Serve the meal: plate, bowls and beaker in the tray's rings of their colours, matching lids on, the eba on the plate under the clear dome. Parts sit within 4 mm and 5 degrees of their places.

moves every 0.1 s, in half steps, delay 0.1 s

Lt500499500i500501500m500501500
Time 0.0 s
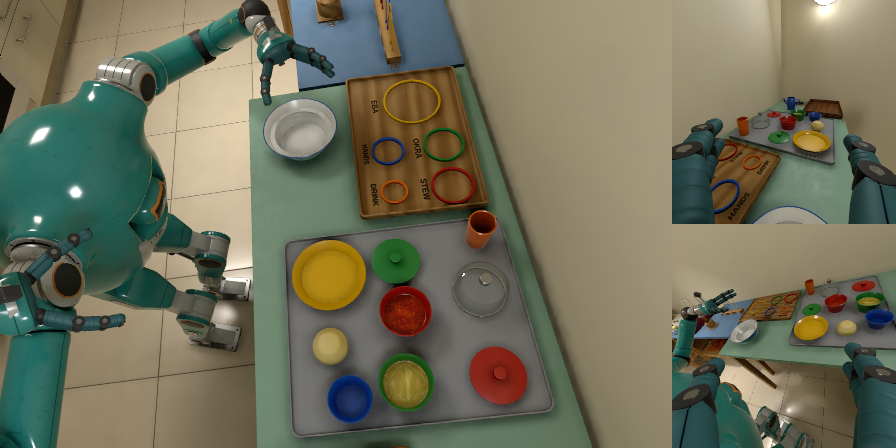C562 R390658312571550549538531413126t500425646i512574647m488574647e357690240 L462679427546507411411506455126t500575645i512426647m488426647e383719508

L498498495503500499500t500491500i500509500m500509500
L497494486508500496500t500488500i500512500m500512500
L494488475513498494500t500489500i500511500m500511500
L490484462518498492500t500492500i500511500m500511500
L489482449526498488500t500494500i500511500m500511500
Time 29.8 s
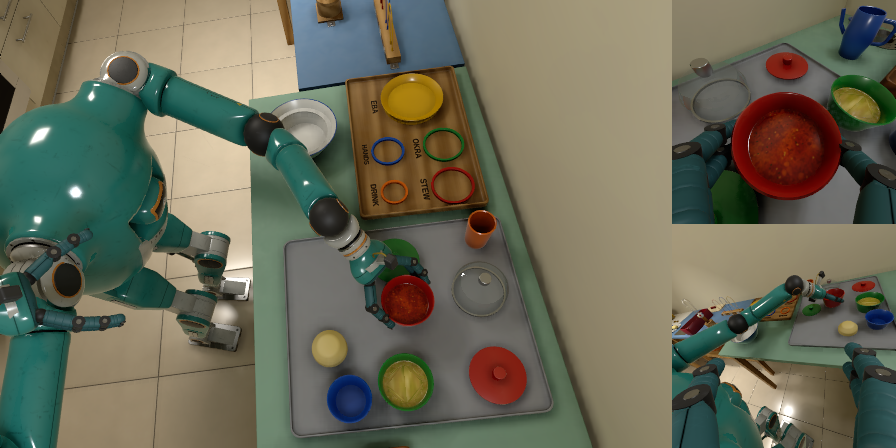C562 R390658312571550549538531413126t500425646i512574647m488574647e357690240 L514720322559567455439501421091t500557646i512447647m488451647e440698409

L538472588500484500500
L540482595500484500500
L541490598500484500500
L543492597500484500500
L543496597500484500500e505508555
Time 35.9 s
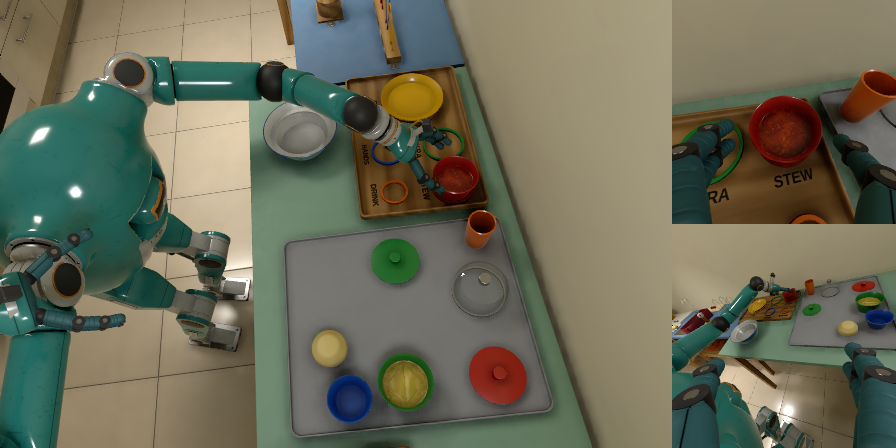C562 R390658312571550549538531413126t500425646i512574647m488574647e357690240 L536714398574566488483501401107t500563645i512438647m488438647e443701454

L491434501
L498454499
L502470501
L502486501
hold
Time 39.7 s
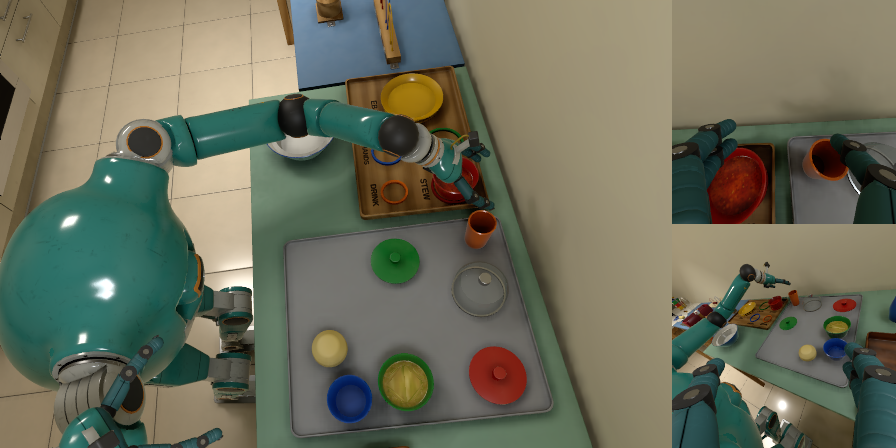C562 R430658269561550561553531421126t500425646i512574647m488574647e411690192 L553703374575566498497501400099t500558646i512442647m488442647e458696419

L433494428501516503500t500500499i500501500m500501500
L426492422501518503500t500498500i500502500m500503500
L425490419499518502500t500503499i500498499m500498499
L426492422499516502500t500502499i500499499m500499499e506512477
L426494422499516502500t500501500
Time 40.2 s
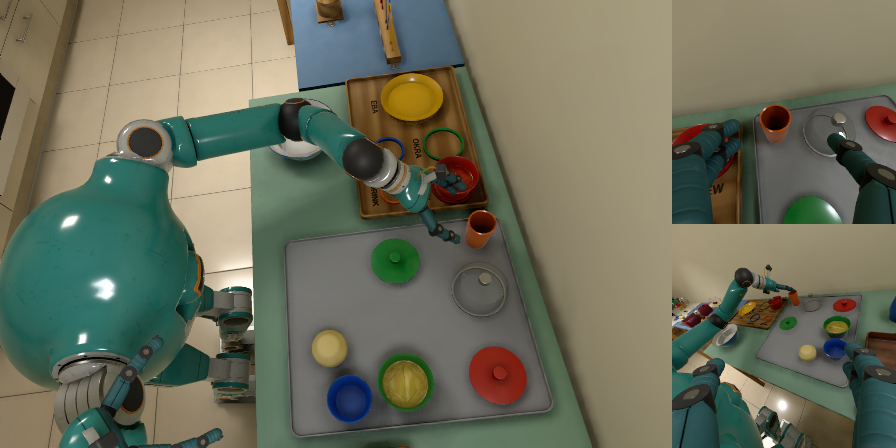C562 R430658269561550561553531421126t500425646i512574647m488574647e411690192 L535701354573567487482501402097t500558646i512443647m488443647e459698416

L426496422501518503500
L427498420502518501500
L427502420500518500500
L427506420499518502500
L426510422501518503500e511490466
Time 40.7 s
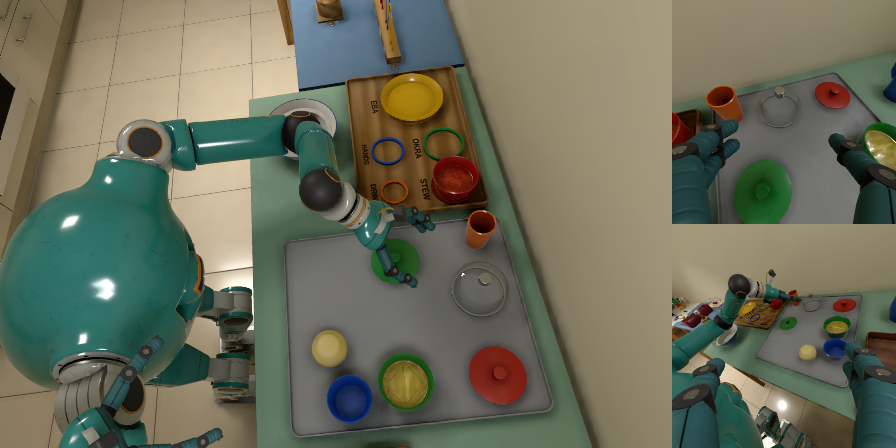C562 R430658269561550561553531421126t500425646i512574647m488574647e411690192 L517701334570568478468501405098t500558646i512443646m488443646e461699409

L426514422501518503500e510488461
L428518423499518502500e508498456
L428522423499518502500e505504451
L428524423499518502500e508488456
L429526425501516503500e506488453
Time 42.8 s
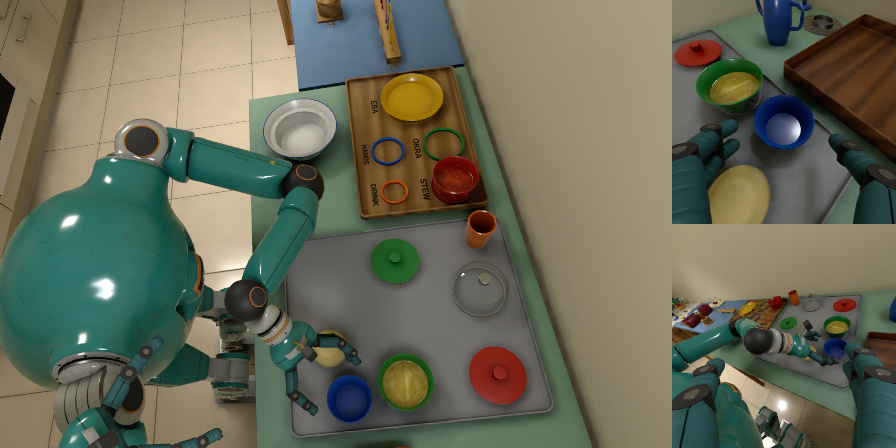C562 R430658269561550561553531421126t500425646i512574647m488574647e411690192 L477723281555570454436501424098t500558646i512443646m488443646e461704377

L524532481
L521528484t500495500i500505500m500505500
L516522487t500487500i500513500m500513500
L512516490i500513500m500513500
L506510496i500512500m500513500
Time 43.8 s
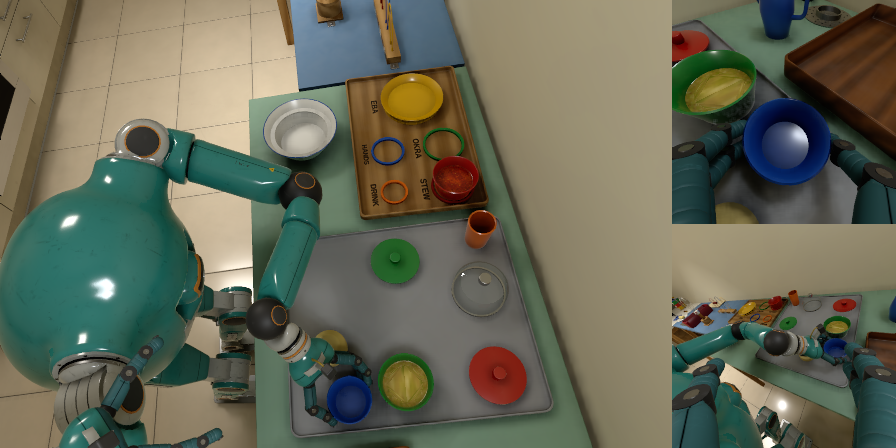C562 R430658269561550561553531421126t500425646i512574647m488574647e411690192 L483731276555570454436501424075t500550646i512456646m488459646e460706375

Lt500488499i500513499m500509499
hold
hold
hold
L500486500
L500470504500498500500
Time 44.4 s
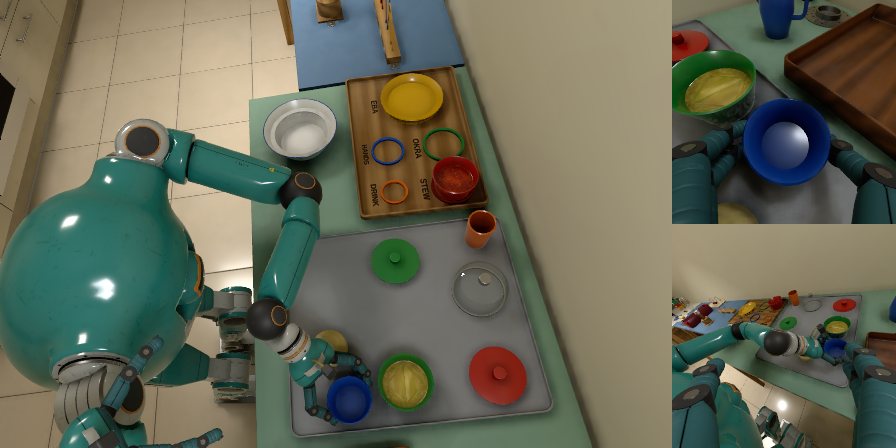C562 R430658269561550561553531421126t500425646i512574647m488574647e411690192 L483731276555570455436501424072t500548645i512457647m488461646e460706375

L504456518501496498500
L505450538500492500500
L510448561500486500500e510484531
L515450582500482500500
L516458595500480500500
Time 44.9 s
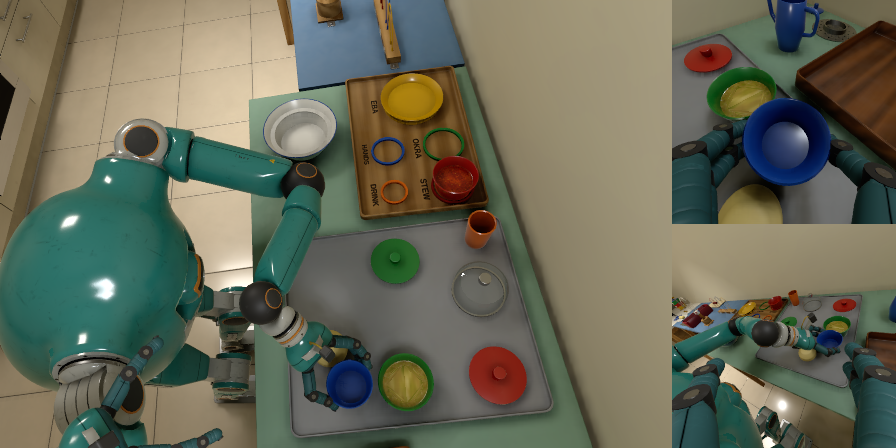C562 R430658269561550561553531421126t500425646i512574647m488574647e411690192 L484720284558570458440501420072t500548645i512457647m488461646e462701378

L518468602500480500500e509474574
L518482607502480501500e508468584
L518488609502480501500e500478587
L518492609500480500500
L519492609500480500500
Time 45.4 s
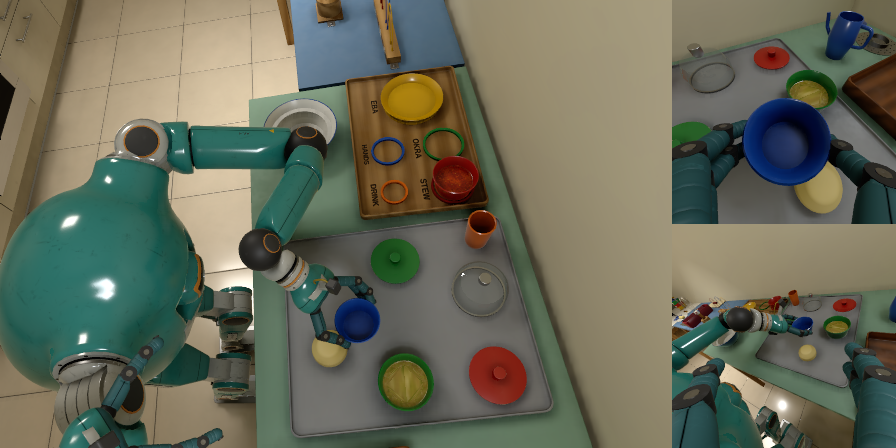C562 R430658269561550561553531421126t500425646i512574647m488574647e411690192 L489712314565570470457501410072t500548645i512457647m488461646e463696404

L519494609502480501500
L518494607502480501500
L518496607500478500500
L519498609500478500500
L519500609500480500500
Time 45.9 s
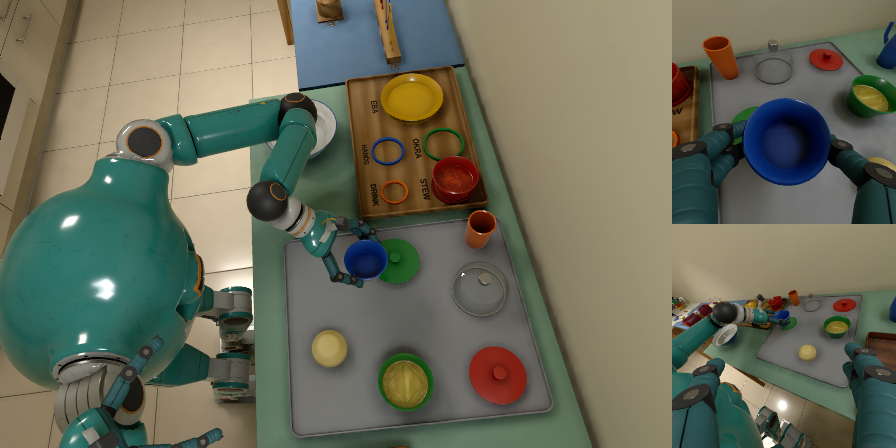C562 R430658269561550561553531421126t500425646i512574647m488574647e411690192 L494711344569570483475500403072t500548645i512457647m488461646e455695427

L519500609502480501500
L518502609502480501500
L518504607500480500500
L520506608500480500500
L519506609503480499500
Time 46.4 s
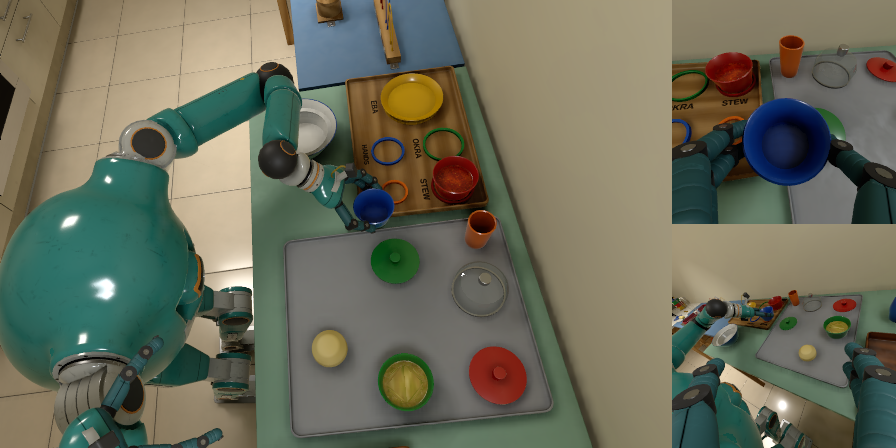C562 R430658269561550561553531421126t500425646i512574647m488574647e411690192 L499712374571570496493500400072t500548645i512457647m488461646e439692448

L519506609503480499500
L518506607500480500500
L518512607500478500500
L518518607500478500500
L518526601500480500500
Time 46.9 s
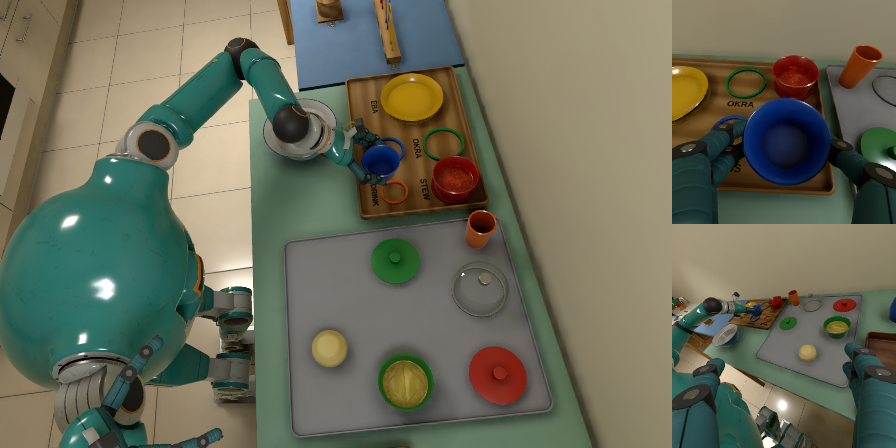C562 R430658269561550561553531421126t500425646i512574647m488574647e411690192 L504714403571570510512501401072t500548645i512457647m488461646e422686461

L516530589500484500500
L512534571501486498500
L507536550501490498500
L503534527500494500500
L501528509
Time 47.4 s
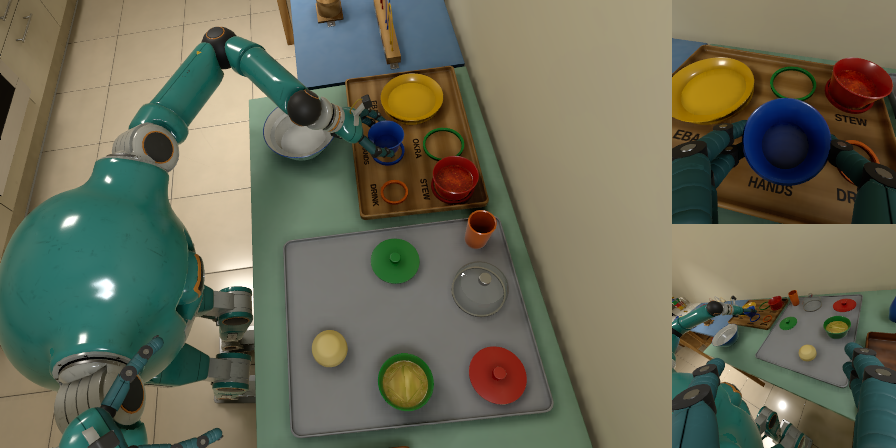C562 R430658269561550561553531421126t500425646i512574647m488574647e411690192 L507723423569570518525501403072t500548645i512457647m488461646e413684465

L500516500
hold
L500500500
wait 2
L504502500
L506504500
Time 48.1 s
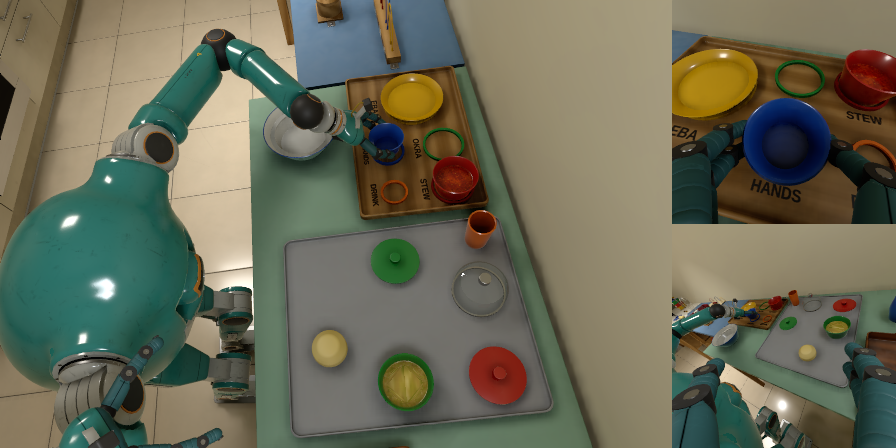C562 R430658269561550561553531421126t500425646i512574647m488574647e411690192 L507726424569570519525501403072t500548645i512457647m488461646e413686465

L504506500
L502508501498500499500
L500512500
L500512500
L498510499
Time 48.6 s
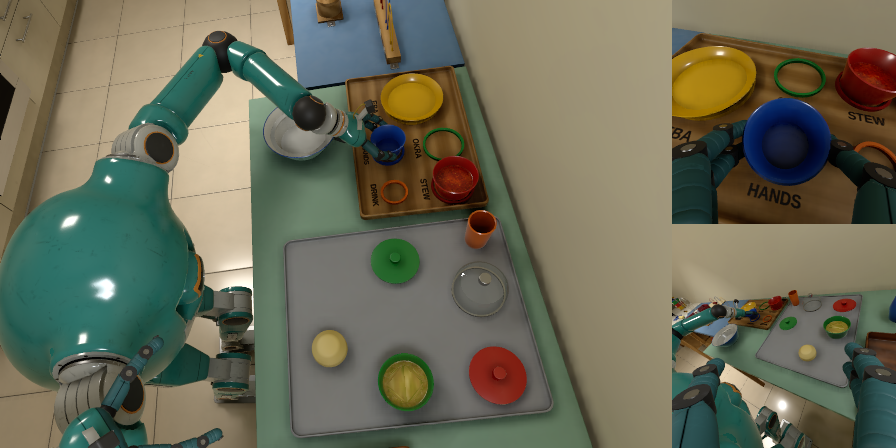C562 R430658269561550561553531421126t500425646i512574647m488574647e411690192 L508728424569570518525500403072t500548645i512457647m488461646e413687464

L500508500
L500508500
L500508500
hold
L498504499
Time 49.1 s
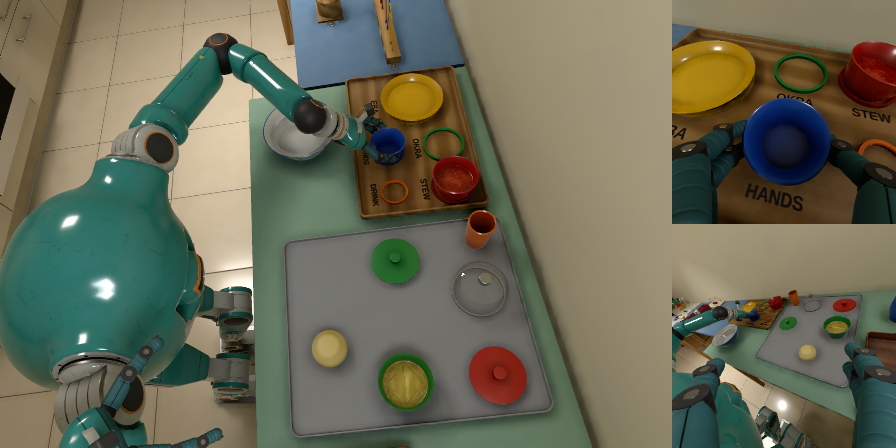C562 R430658269561550561553531421126t500425646i512574647m488574647e411690192 L508731424569570518525500403072t500548645i512457647m488461646e413688464

L498504499
L500506500
L500500500
hold
hold
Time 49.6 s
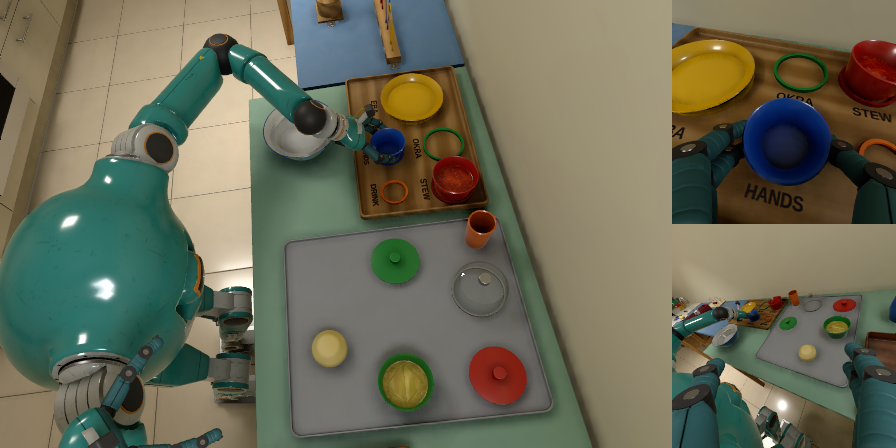C562 R430658269561550561553531421126t500425646i512574647m488574647e411690192 L508731424569570518525500403072t500549645i512457647m488461646e413688464

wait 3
L500500500500502500500t500493500i500507499m500504499
L500498500500506500500t500499500i500501500m500501500
L500498500500506500500t500501500i500499500m500499500
L500500500500506500500t500503500i500498500m500498500
L501500498500506500500t500504500i500497500m500496500
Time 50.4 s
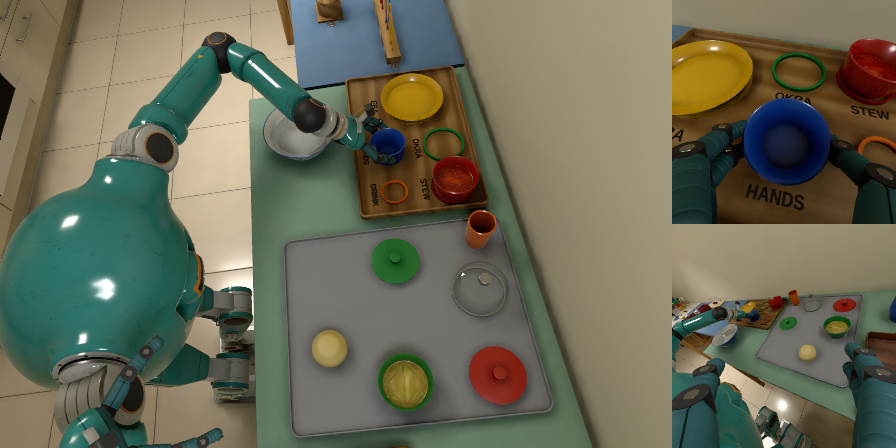C562 R430658269561550561553531421126t500425646i512574647m488574647e411690192 L508731424570570516522500402075t500550645i512455647m488460646e412687465

L501498496500506500500t500506500i500493500m500489500
Lt500504500i500493500m500489500
L501500498t500501500m500492500
Lt500499500
hold
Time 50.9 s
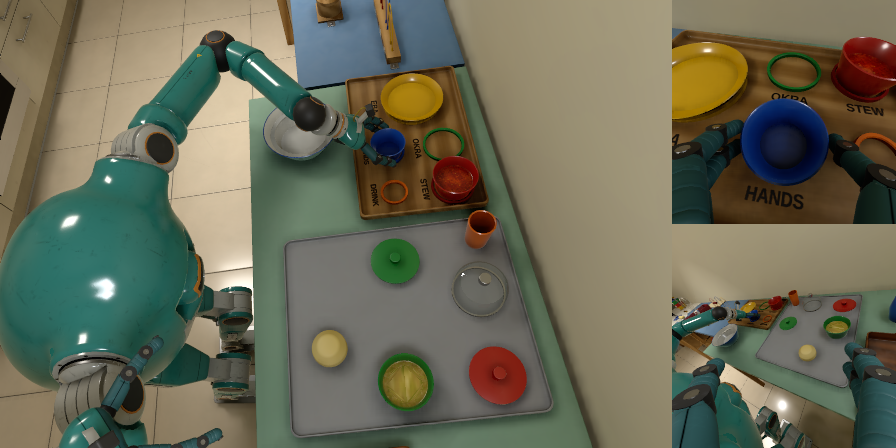C562 R430658269561550561553531421126t500425646i512574647m488574647e411690192 L508731423570570513519500402089t500555645i512448647m488448646e412687465

L498498499t500499500
L490490498
L481480495
L471466487500502500500
L463454478t500503500i500496500m500496500
L464454459500506500500t500512500i500488500m500487500
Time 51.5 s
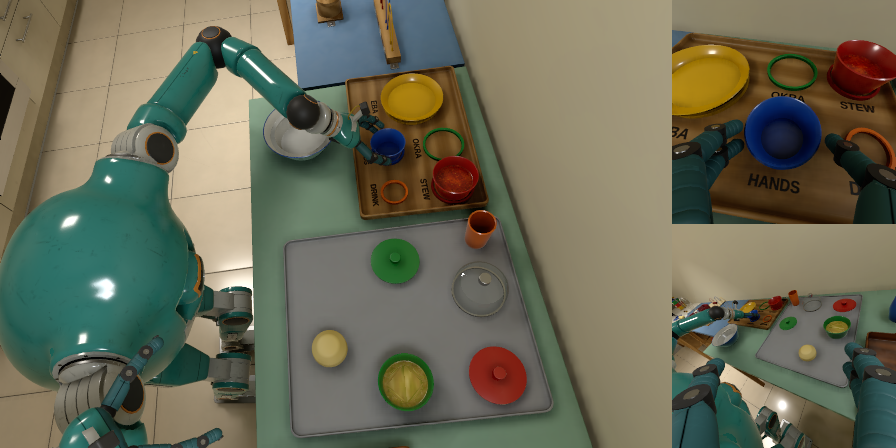C562 R430658269561550561553531421126t500425646i512574647m488574647e411690192 L503725421570570513518500402089t500554645i512448647m488448646e409681466

L472460437501512498500t500512500i500487500m500487500
L484472415501516496500t500509500
L495480402500520496500t500504500
L500482396500522496500
L499482393500522496500
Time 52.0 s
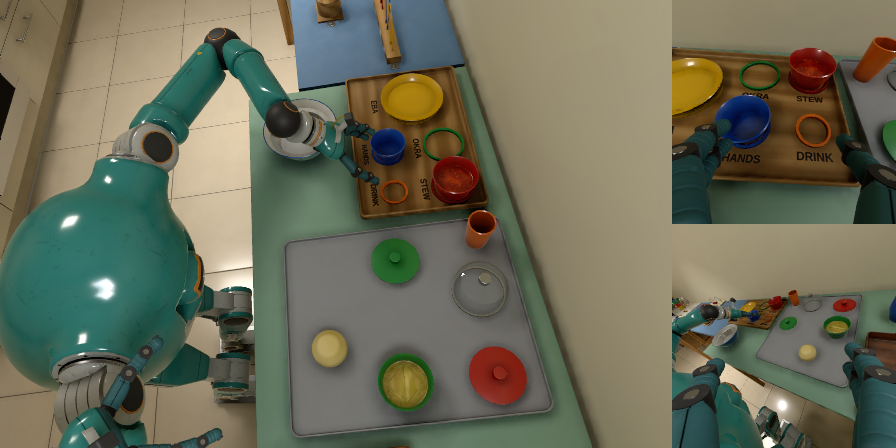C562 R430658269561550561553531421126t500425646i512574647m488574647e411690192 L498717403573568505507500400115t500567645i512435647m488435647e417686463

L497484392500522496500
L499486393500522496500
L499486393500522496500
L499486393500520496500
L499490393500520496500
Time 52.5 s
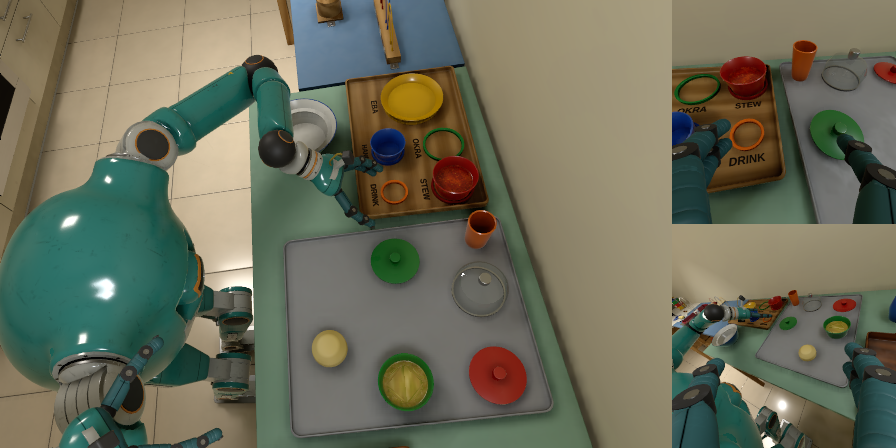C562 R430658269561550561553531421126t500425646i512574647m488574647e411690192 L498712371575565489485500401116t500567645i512434647m488434647e441697445

L499492393498522495500
L499496393498522495500
L499498393498522495500
L499502393498522495500
L499504393498522495500
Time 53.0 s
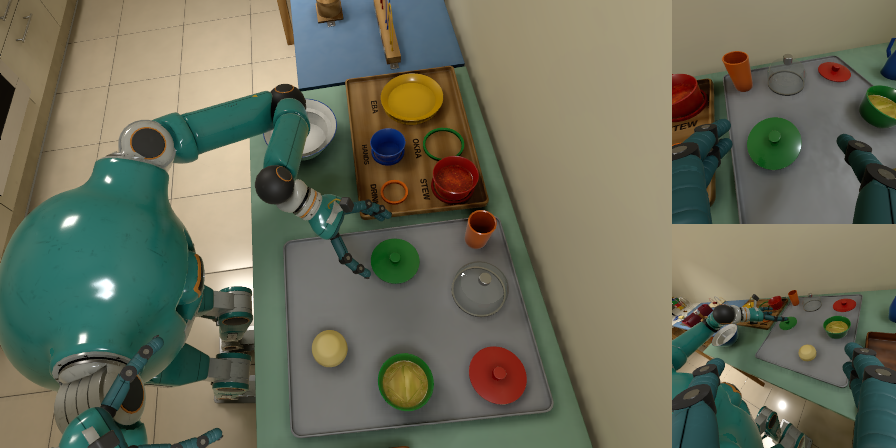C562 R430658269561550561553531421126t500425646i512574647m488574647e411690192 L498711344574562475468501405116t500567645i512434647m488434647e452700429

L499504393498522495500
L499504393498522495500
L499508393497522497500
L499508393497522497500
L499506397497520497500
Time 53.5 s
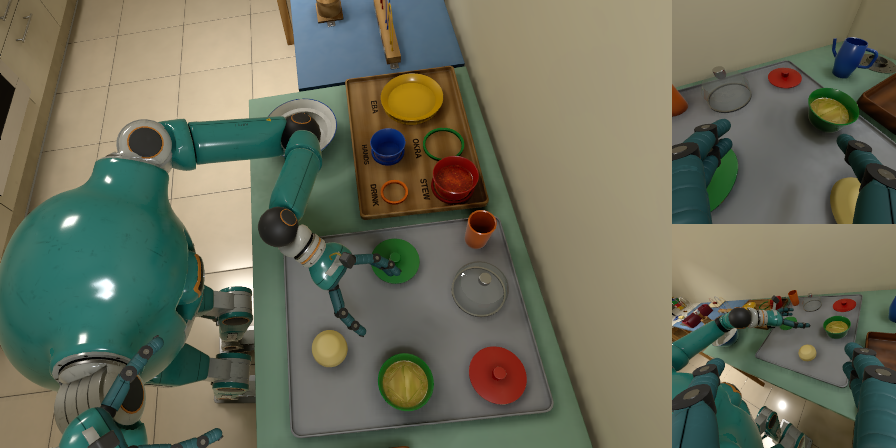C562 R430658269561550561553531421126t500425646i512574647m488574647e411690192 L498713312569558458448501415116t500567645i512434647m488434647e461703405

L500508406497520497500
L504514425497516497500
L510520444497510497500
L515522465
L513522481
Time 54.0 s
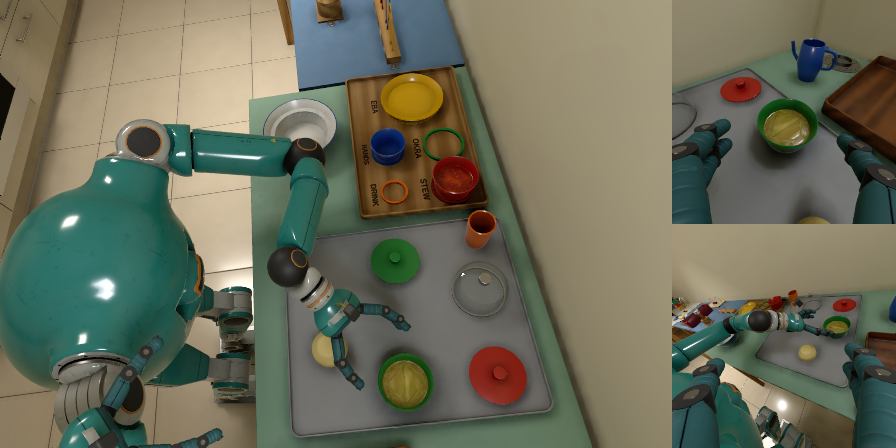C562 R430658269561550561553531421126t500425646i512574647m488574647e411690192 L500717291565556448437501423116t500567645i512434647m488434647e462704393

L509514493
L503504499
hold
hold
L508508496
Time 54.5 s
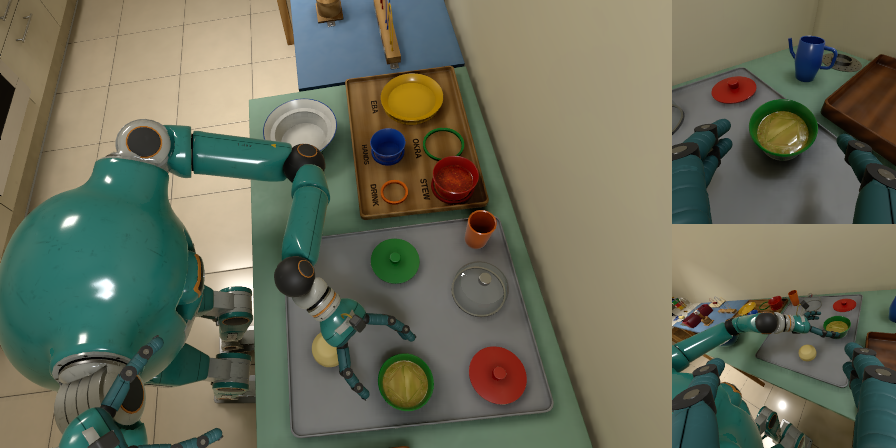C562 R430658269561550561553531421126t500425646i512574647m488574647e411690192 L501719290565555448437501423116t500567645i512434647m488434647e462705392

L514518490
L521528484
L525534479500502500500
L525534479
L521530482t500495500i500504500m500504500
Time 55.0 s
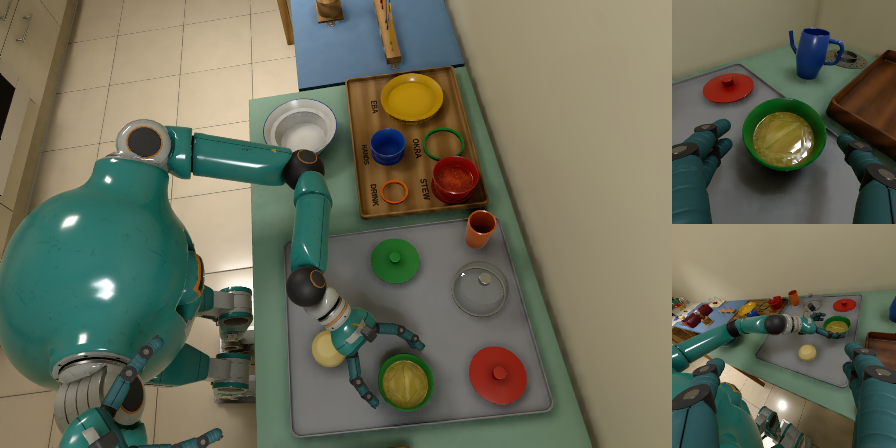C562 R430658269561550561553531421126t500425646i512574647m488574647e411690192 L506725286564556447436501423116t500567645i512434647m488434647e461707390

L516524487t500487500i500512500m500512500
L512518490t500488500i500512500m500512500
Lt500492500i500511500m500512500
Lt500502501i500501500m500501500
L500500500t500500502i500504501m500502501
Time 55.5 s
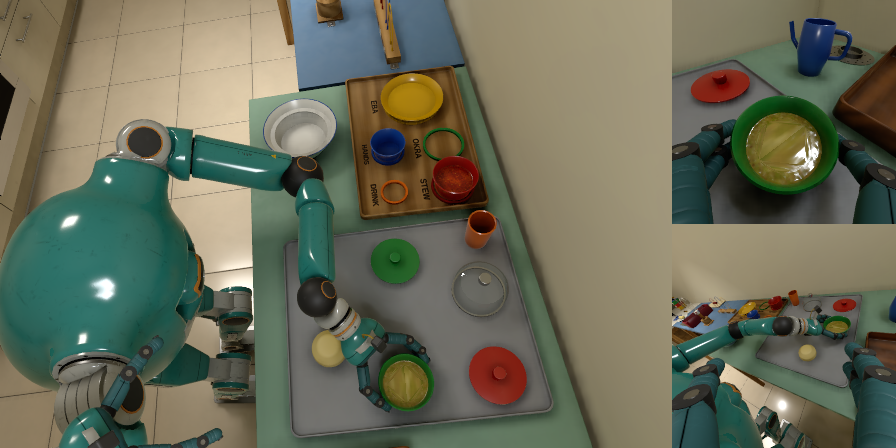C562 R430658269561550561553531421126t500425646i512574647m488574647e411690192 L510730283564555447436501423093t500557645i512444646m488448647e460709387

Lt500493502i500508501m500505501
Lt500490501i500510501m500508501
Lt500488500i500514500m500511500
Lt500487500i500514500
Lt500486500i500514500
L500500500
hold
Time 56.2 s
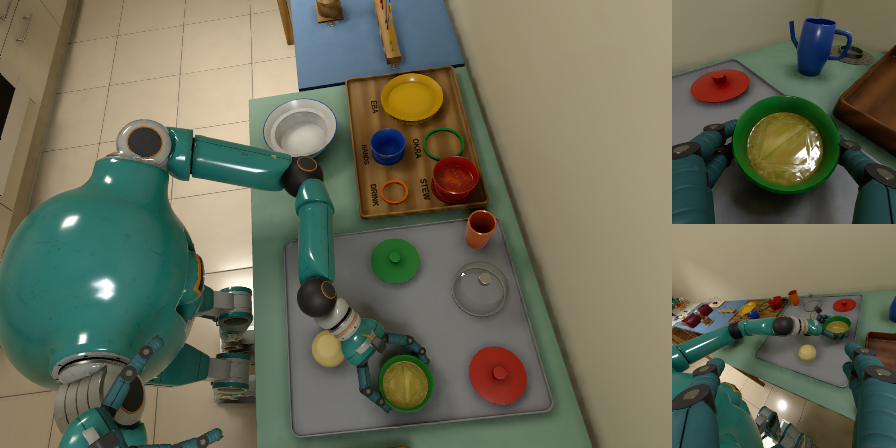C562 R430658269561550561553531421126t500425646i512574647m488574647e411690192 L509730283564555447436501423091t500557646i512446647m488450647e460709387

L500492500
L501480503
L503464510499498502500
L504454523
L509450544500496500500
L516452568501492498500
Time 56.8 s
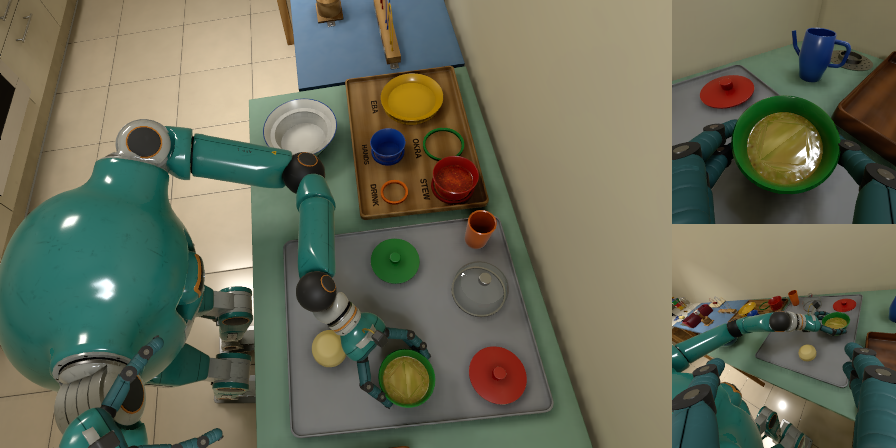C562 R430658269561550561553531421126t500425646i512574647m488574647e411690192 L510722287565556448437500422091t500557646i512446647m488450647e462704391

L520452584500490500500
L522450591500490500500
L521450593500490500500
L521450593500488500500
L523454594500488500500
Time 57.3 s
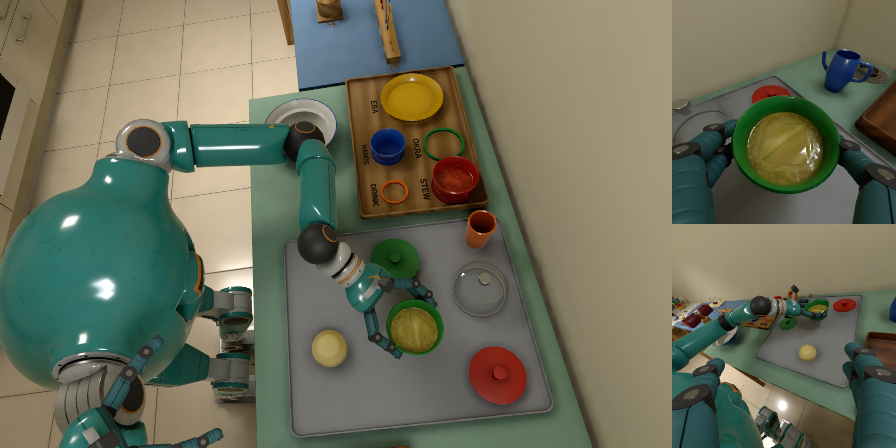C562 R430658269561550561553531421126t500425646i512574647m488574647e411690192 L516709310569556454444500417091t500557646i512446647m488450647e461698408

L524458596500488500500
L523466600500488500500
L522472602500490500500
L524478603500490500500
L526480603501488498500
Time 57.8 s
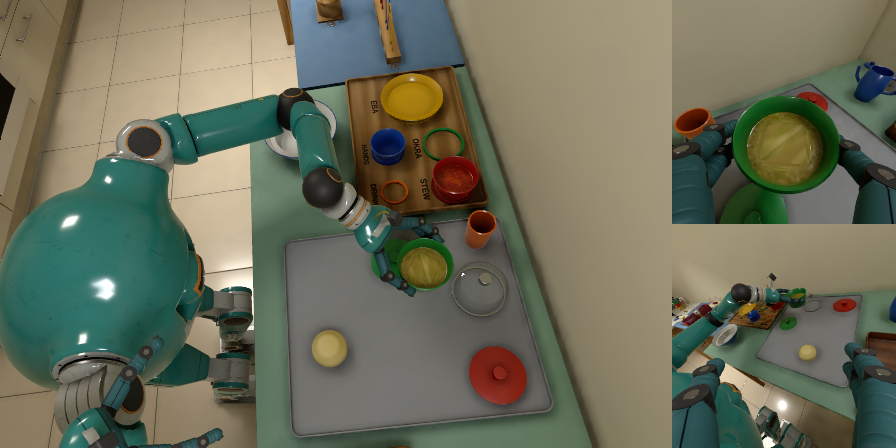C562 R430658269561550561553531421126t500425646i512574647m488574647e411690192 L521701334573556461453500412091t500557646i512446647m488450647e457693424

L524486603503488499500
L524490603502490501500
L523496604500490500500
L525496605500488500500
L525500605500488500500
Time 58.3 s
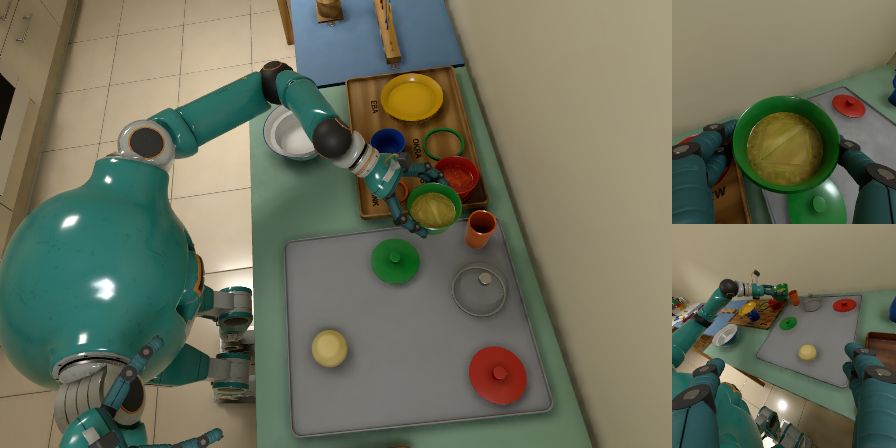C562 R430658269561550561553531421126t500425646i512574647m488574647e411690192 L528698365577556469462501407091t500557646i512446647m488450647e444689444

L523500604500488500500e455482547
L523504604500488500500e454480545
L524506603500490500500
L524512603500490500500
L524518603501488498500
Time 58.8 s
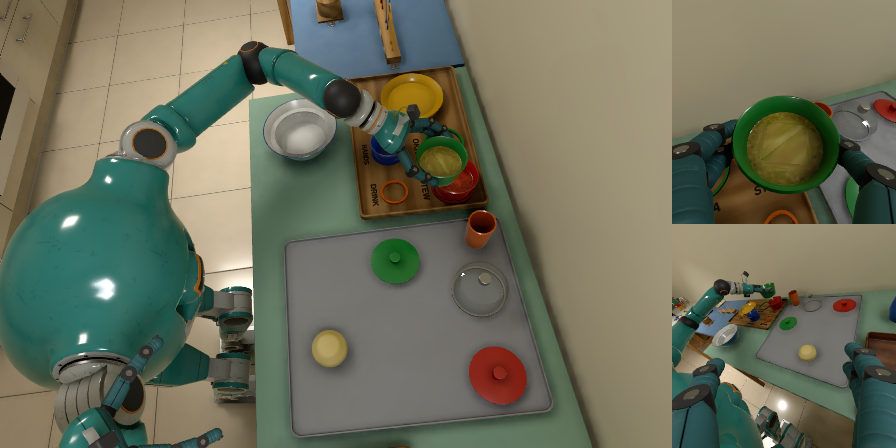C562 R430658269561550561553531421126t500425646i512574647m488574647e411690192 L534699393580556477472500404091t500557646i512446647m488450647e432685454

L524528598501488498500
L521544593500488500500
L518558583500488500500
L515568574500488500500
L514570561500490500500
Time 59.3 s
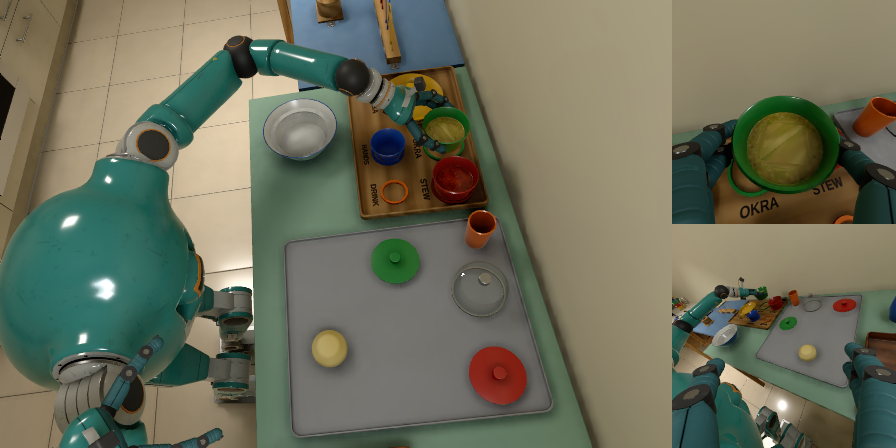C562 R430658269561550561553531421126t500425646i512574647m488574647e411690192 L540710418582556486482501402091t500557646i512446647m488450647e425688459

L511564545500492500500
L505552527
L502538511
L499522502
hold
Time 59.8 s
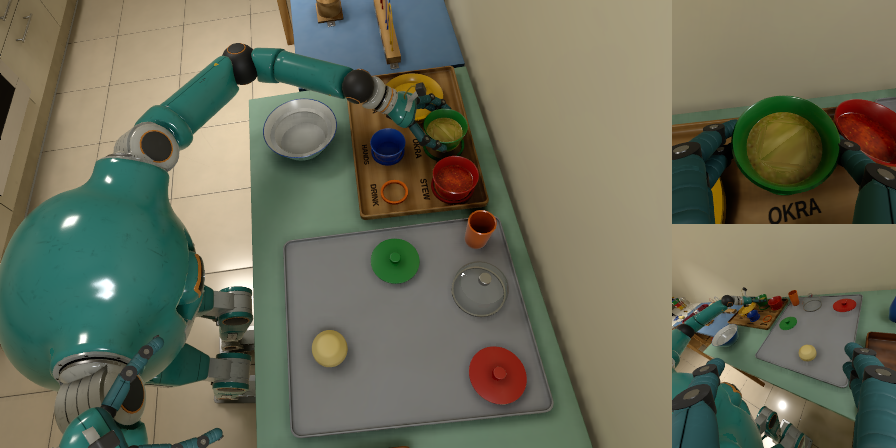C562 R430658269561550561553531421126t500425646i512574647m488574647e411690192 L542724427582556489487501401091t500557646i512446647m488450647e423693459

hold
hold
hold
L500498500
hold
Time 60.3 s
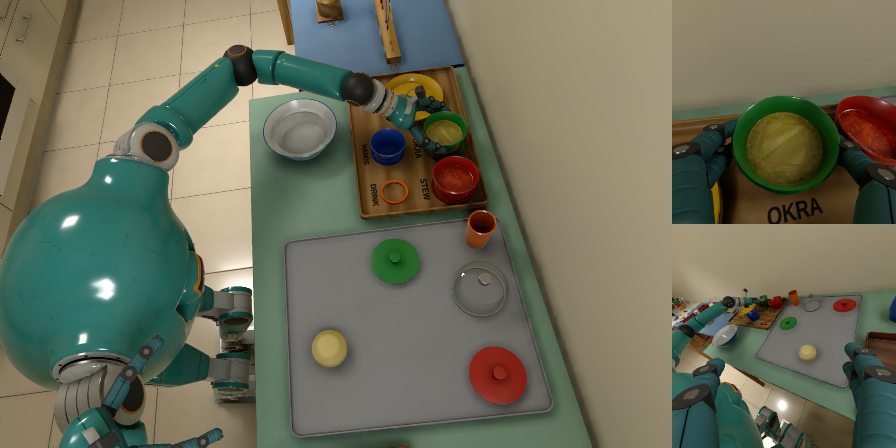C562 R430658269561550561553531421126t500425646i512574647m488574647e411690192 L542725427582556490487501401091t500557646i512446647m488450647e423693459

L502502501496500499500
L504506501494500498500
L502508501494500498500
L500510500
L500510500
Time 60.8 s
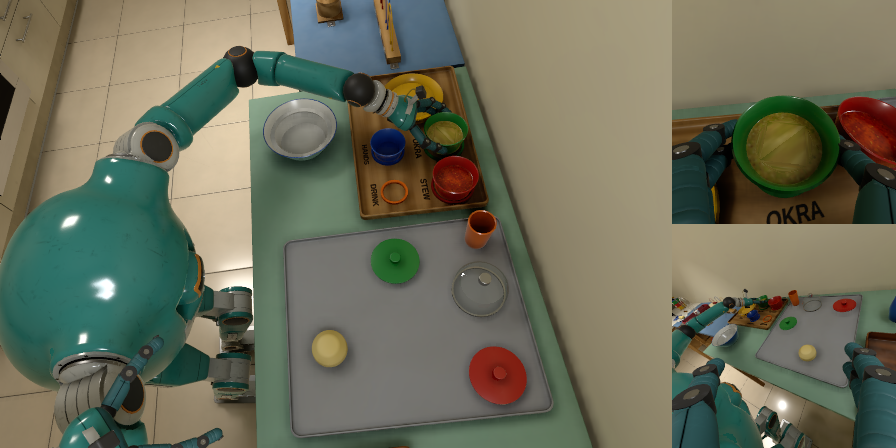C562 R430658269561550561553531421126t500425646i512574647m488574647e411690192 L542726427583554488487498401091t500557646i512446647m488450647e423695459

L500508500
L500506500
L498506499
L498504499
L500504500
